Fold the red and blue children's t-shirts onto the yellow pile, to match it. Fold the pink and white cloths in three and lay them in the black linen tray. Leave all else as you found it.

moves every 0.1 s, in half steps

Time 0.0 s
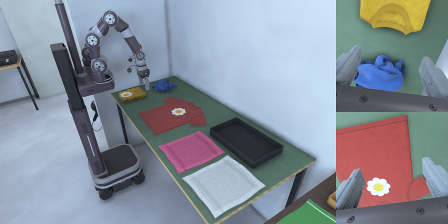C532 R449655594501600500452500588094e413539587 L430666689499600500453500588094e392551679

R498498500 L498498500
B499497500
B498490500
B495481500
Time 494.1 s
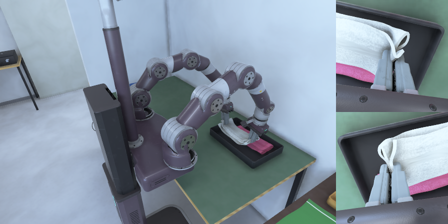C532 R597685467492599514453484587007e560578434 L572686508508599485453517587008e519581502

hold
hold
R500502500 L500502500
R500504498 L500504500
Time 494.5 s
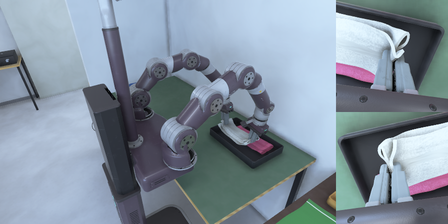C532 R597686467492599514453484587007e560579434 L572686508508599485453517587008e519582502

R499510496 L500510498
R497516497 L500516498
R500520498 L500520500
R500522498502498500500 L500522500
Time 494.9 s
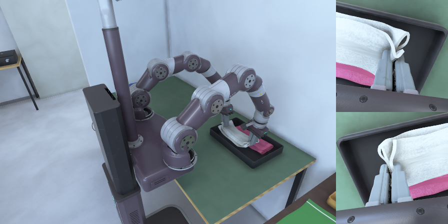C532 R597690467492599514453483587007e561581434 L572690508508599485453517587008e520584502

R500524498 L500524500500500498500
R498524499 L498526499
R498524499 L496524499
R498524499 L498522499
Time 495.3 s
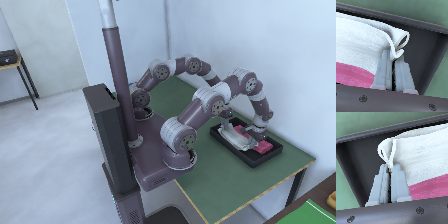C532 R597696467492599515452483586007e563585435 L572696508508598484453518587008e521588502

R496524499 L497524497
R496524499 L495524497
R498524499 L496524499
R498524499 L498524500
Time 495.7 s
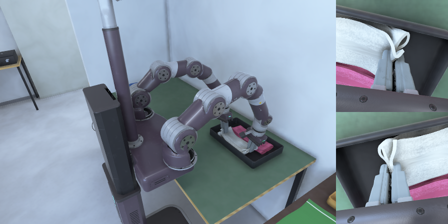C532 R597702466492599515453483586007e565589436 L572702507508598484453518587008e523592503

R498522499 L498524500
R498522499 L496524501
R498520499 L496520501
R498516499 L498518500
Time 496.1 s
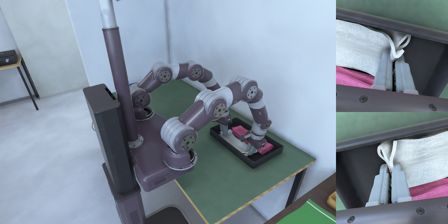C532 R597707466492599515453483586007e566594436 L572707508508598485453517587008e524597503

R497512497 L498512500
R498508499 L498506499
L498502499
hold
hold
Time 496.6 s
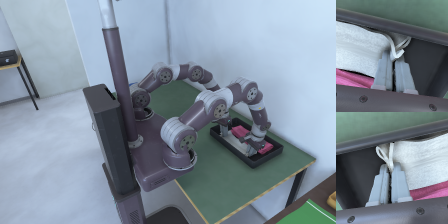C532 R597708466492599515453483586007e566595436 L572709508508598484453518587008e524598503

R500498498498500500522 L496498501502500500522
R500496494 L495496505502500501500
R503494489495500497500 L492492510505498503500
R508490483493500496500 L489488515507498504500
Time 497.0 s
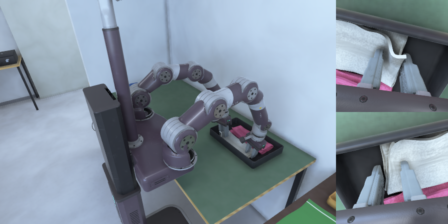C532 R598708465492599513453485587029e566595436 L571708509507599486452515587030e524598503

R509486479491500496500 L486488520509500504500
R511486477490500494500 L487488522509500504500
R508486483493500496500 L490484517509500504500
R502484491495500497500 L494482508507500504500
